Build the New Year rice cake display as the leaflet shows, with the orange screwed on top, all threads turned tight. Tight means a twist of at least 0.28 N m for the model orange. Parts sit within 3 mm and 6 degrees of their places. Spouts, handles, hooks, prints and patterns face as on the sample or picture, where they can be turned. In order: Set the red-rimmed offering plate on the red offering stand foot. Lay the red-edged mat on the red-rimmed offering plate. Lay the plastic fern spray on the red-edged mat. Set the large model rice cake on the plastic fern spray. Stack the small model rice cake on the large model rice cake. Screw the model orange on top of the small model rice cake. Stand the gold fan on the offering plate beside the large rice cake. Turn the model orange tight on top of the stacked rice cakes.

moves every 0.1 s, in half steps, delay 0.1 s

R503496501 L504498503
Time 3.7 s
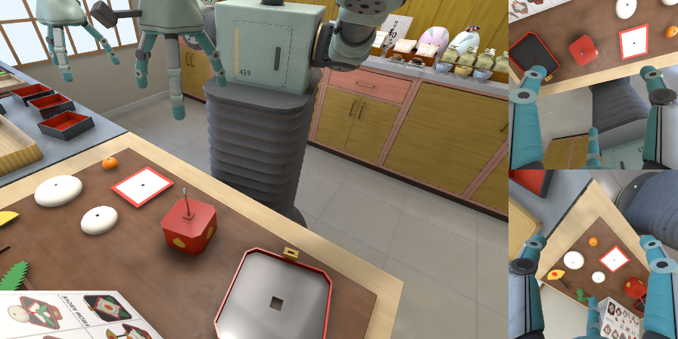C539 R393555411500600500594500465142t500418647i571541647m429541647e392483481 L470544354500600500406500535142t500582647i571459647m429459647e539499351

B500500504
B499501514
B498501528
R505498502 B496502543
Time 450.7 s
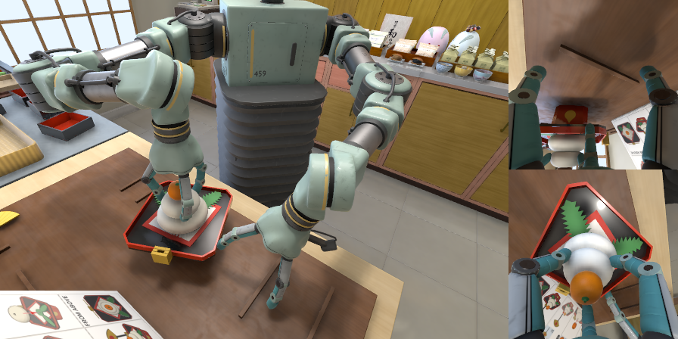C539 R467597341499600499600501499069t500456646i525521645m451513645e404550369 L506614317461592504536519409142t500582647i571459647m440457649e567551373

R509504505501476497500i481468485m551496484 L488504503m477500492
R510504507501476497500i482467484m552497484 L486504504m475500492
Lm474499491
Ri482466484m552497484 L487502506m473499490
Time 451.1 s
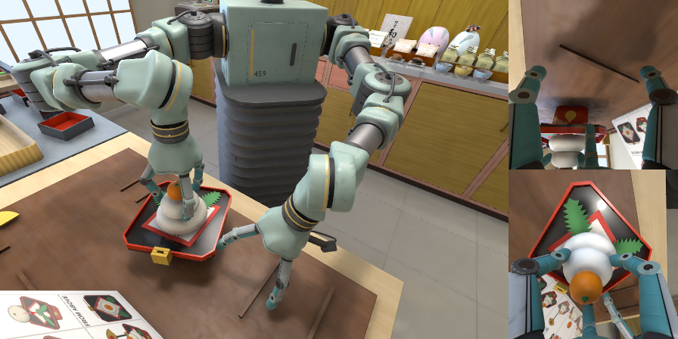C539 R466597340500600499600500505069t500455646i526520645m452515645e404550370 L506614317461592504535519408142t500582647i571459647m439457649e567552373

Ri471479483m547486484 Lm473497488
Lm472497487
Lm471497486
Lm472496486
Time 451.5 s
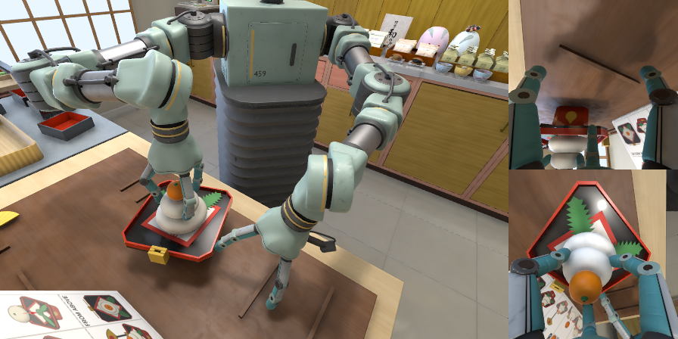C539 R466597341500600499600500507069t500455646i525520645m452514645e404550370 L505615317462592504536519408142t500582647i571459647m434460648e567552373

Lm473495486
Ri475477483m549489484
Lm475492486
Lm476491485
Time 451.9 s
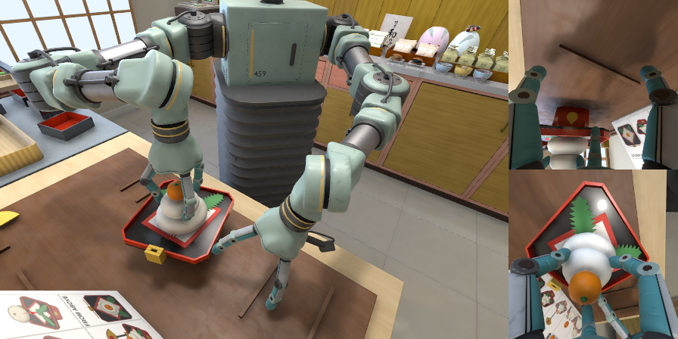C539 R467597341500600499600500507069t500455646i524521645m451513645e404550370 L505615317462593504536518409142t500582647i571459647m428464647e567552373

Ri476476483
hold
Lm480488486
Rm550490484 Lm481487487
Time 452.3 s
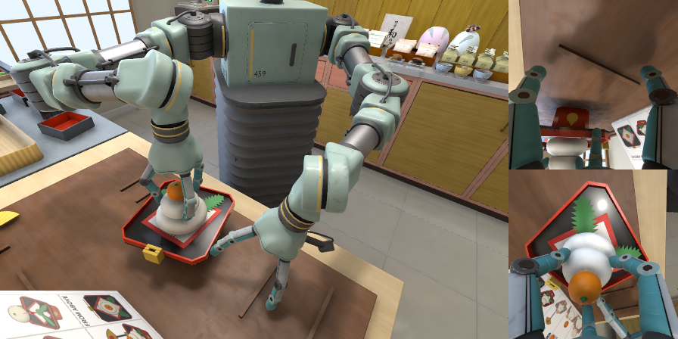C539 R467597341500600499600500508069t500455646i524520645m451513645e404550370 L505616317463593503537518409142t500582647i571459647m425465646e566552373

R509504505501488497500 Lm482486487
R509504505501480497500 Lm482486488
R507504506502472499500 Lm481488488
R507504506502462499500 Lm482487488
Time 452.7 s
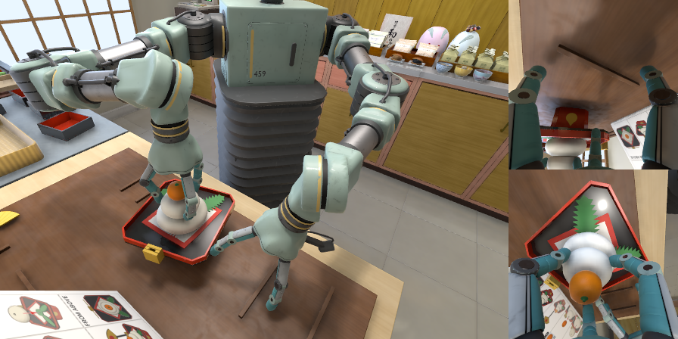C539 R467597341500600499599500511069t500455646i525520645m452514645e404549370 L505616316463593503538518409142t500582647i571459647m426463646e566551373

R505506506502452499500 L492492506
R504504505501446497500i475475483 Lm482487487
R504504505501446497500 Lm482486487
R506504504504454498500i477474484m551492484 Lm481486487
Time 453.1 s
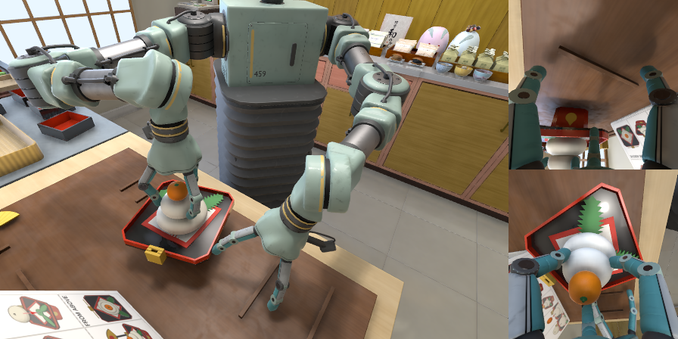C539 R466597341500600499595501530069t500455646i523521644m451513645e403548370 L506615316463593503537518409142t500582647i571459647m429461647e566551373

R509504505504460498500
R509504505504466498500 Lm478488486
R510504507501468497500i474478483m548488484 Lm476488485
R510504507501470497500 Lm475489485
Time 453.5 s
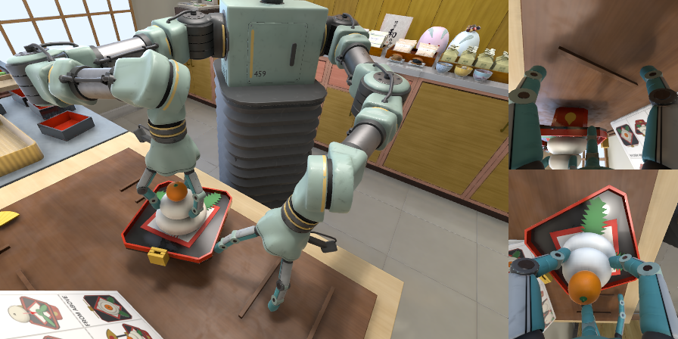C539 R465597341500600499590501544069t500454646i524520644m451513645e403547370 L506615316463593503537518409142t500582647i571459647m433458648e567551373

R510504507502470499500 Lm474489485
R511504504504470498500 Lm473489484
R511504504504470498500 L488496508
R511504504503470497500 Lm472489483
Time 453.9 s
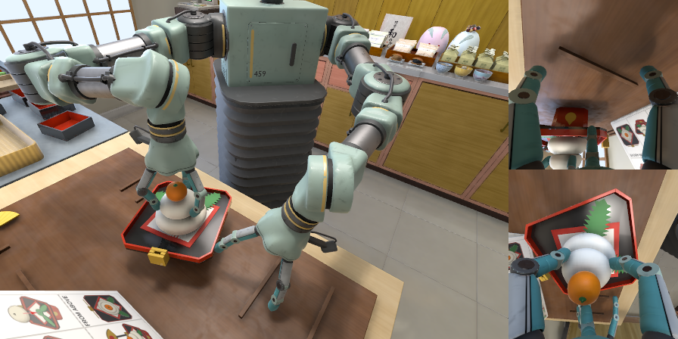C539 R465597341499600499585501552069t500454646i521522644m449511645e402547371 L506615316463593503537518409142t500582647i571459647m433458648e567551373

R511504504501470497500 Lm472490482
R501498502500500500500 L502498504500500500500m471490482
Lm471490481
Lm471490480
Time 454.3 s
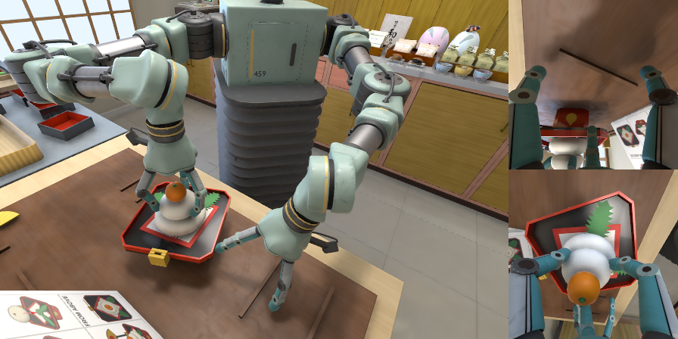C539 R464597340499600498584502555069t500455646i521522644m448511645e402546371 L507616316463593503536518409142t500582647i571459647m429458648e567551373

R507498506502496499500 L495490504m475490480
Lm478491482
Lm480492482
R507500506504490498500m549487484 L494488505m482493484
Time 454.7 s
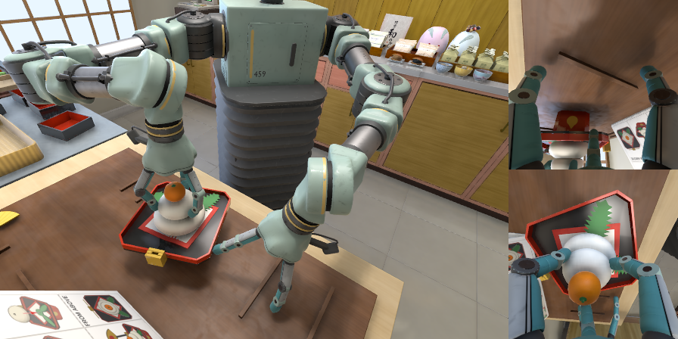C539 R464597340499600498586502552069t500455646i521522644m449512645e402546371 L507616316464593503537517409142t500582647i571459647m425458646e567551373

R506504504505486497500 L491488504m485494485
R504504505505478497500 L489486505m487495487
R504504505504468500500i475478483 L489490505502498504500m489494490
R502506504504458500500 L489490505502498504500m490494493
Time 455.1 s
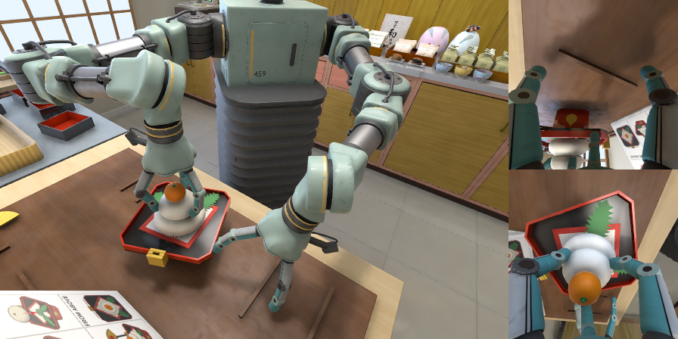C539 R464597340500600499583501556069t500455646i522522644m449512645e402546371 L506615316463593503537518409142t500582647i571459647m425459641e567551373

R502506504504452500500 L489492505m489494495
R502506504504448498500 L489492505m488494496
R503504503504446498500 L488492503501498502500m487495497
R505504502504442498500i478476485m551489485 Lm484495496
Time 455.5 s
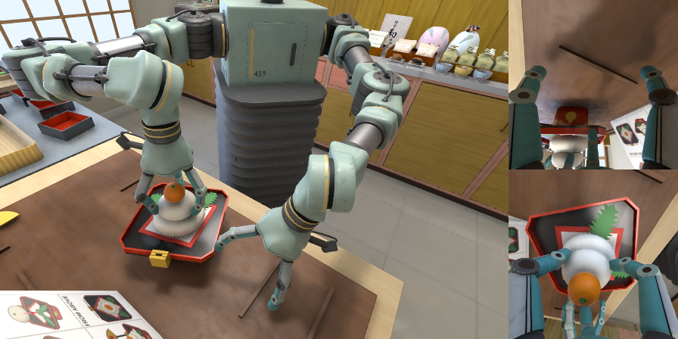C539 R463597340499600499570501571070t500455646i519523644m447510644e401545372 L506614316462592504537519409142t500582647i571459647m431459643e566551373

R505504502504442498500 L487498506
R508504503504448498500i481475485m554493485 L487500506m479495493
R503498503500506500500 L502498504500500500500m476494491
Lm473493489
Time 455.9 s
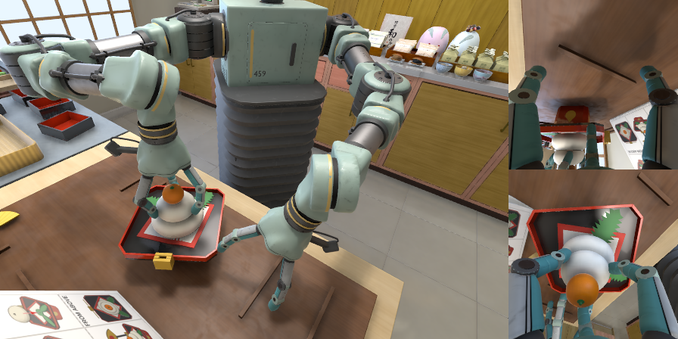C539 R461597339499600498554502584071t500456646i515525643m444506644e400544372 L506614316461592504537519409142t500582647i571459647m439460649e567551373

Lm472493487
Ri477475484m551488485 Lm476493487
hold
Ri474477483m548485485
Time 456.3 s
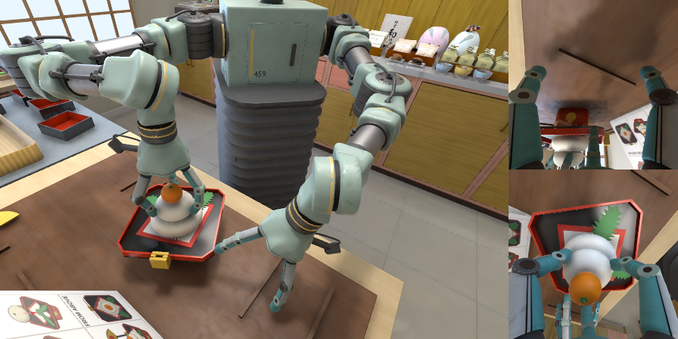C539 R461597339499600498564502577070t500456646i521524644m448512645e400544373 L507614315461592504537519409142t500582647i571459647m427460647e568551373

hold
Rt500534489m547484485 Lm485493489
Ri473478483m547483485 Lm486493489
Lm488493490
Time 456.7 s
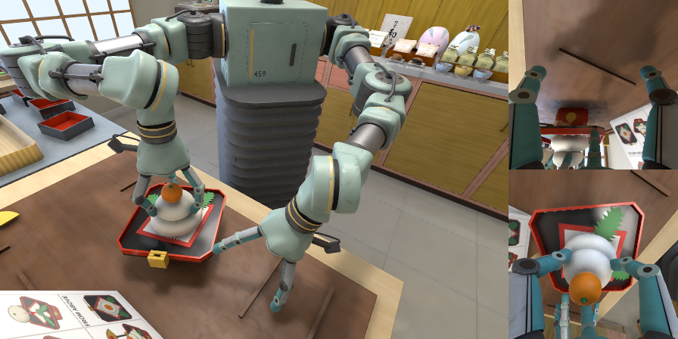C539 R461597339500600498564502577070t500456646i521524644m448512645e400544373 L507614315462592504537519409142t500582647i571459647m424460645e567551373

Ri473479483m546482485 Lm489493491
R506498504503498501500 L498494505500500500500m490493493
R505498506504504500500i472480483m546481484 L509494505498498496500m503499502
R504496509506510499500 L515494504500498496500m512504508
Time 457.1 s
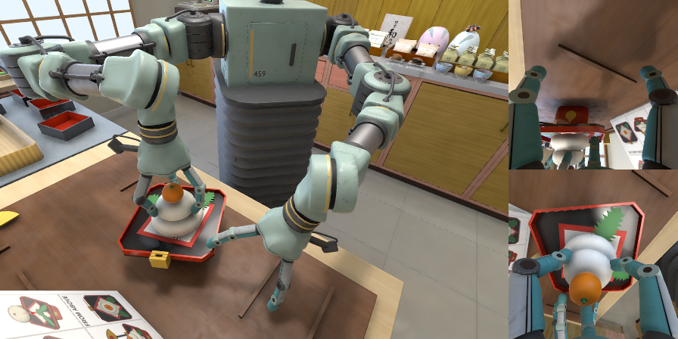C539 R462597339500600499563501578070t500457646i520524644m448512645e400544372 L506614316461592504537519409142t500582647i571459647m414453637e567551373

R506496508504516500500i472480482m546479484 L518494505m514505508
R509494509504520500500 L515498504m510504505
R511494510503520501500i471481482m545478484 L512500503
R514494511502522499500 L508502503m502501501
